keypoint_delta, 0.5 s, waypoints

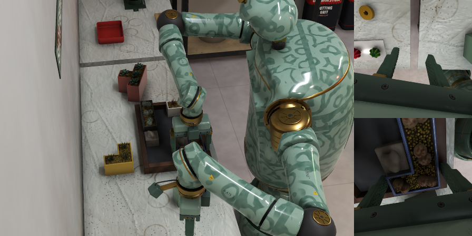R 46 1143 1156, 0 100 0, 99 0 16, 98. L 34 1018 773, 0 100 0, 6 0 100, 51. Base. Camera 1191, 0 66 75, 100 0 0

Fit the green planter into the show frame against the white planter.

R502466493503500499493501501 L500500500 B500500500
